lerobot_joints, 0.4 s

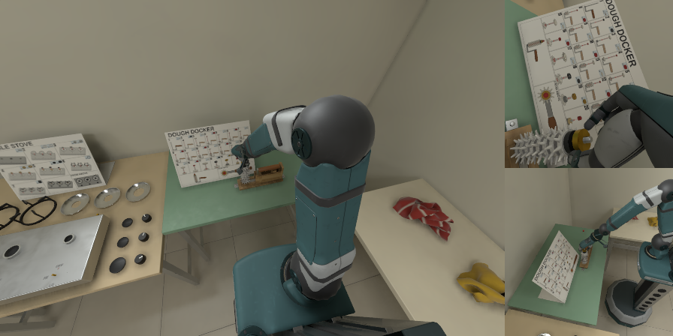R joints -13 14 126 -1 -27, 550 109 188, 18 -24 -95, 83 56 1, 22, tips 15 21 124, 15 72 125, 6 45 71. Torso joints 691. Base. Head -10 50. Camera 16 160 778, 63 -11 -77, -17 -98 0
{"j1.pos": -12.7, "j2.pos": 13.8, "j3.pos": 125.7, "j4.pos": -0.6, "j5.pos": -27.0, "grip.pos": 23, "thumb_x.pos": 15.1, "thumb_y.pos": 21.3, "thumb_z.pos": 124.3, "index_x.pos": 15.1, "index_y.pos": 72.3, "index_z.pos": 125.4, "middle_x.pos": 6.4, "middle_y.pos": 44.5, "middle_z.pos": 71.3, "t1.pos": 690.6, "forward.pos": 0.0, "left.pos": 0.0, "turn_left.pos": 0.0, "pan.pos": -10.0, "tilt.pos": 50.1}

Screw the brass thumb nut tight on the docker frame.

{"j1.pos": -15.4, "j2.pos": 14.6, "j3.pos": 139.0, "j4.pos": -32.7, "j5.pos": -63.1, "grip.pos": 15, "thumb_x.pos": 15.1, "thumb_y.pos": 26.3, "thumb_z.pos": 124.3, "index_x.pos": 15.1, "index_y.pos": 67.3, "index_z.pos": 125.5, "middle_x.pos": 6.4, "middle_y.pos": 43.5, "middle_z.pos": 73.8, "t1.pos": 690.6, "forward.pos": 0.0, "left.pos": 0.0, "turn_left.pos": 0.0, "pan.pos": -10.0, "tilt.pos": 50.1}
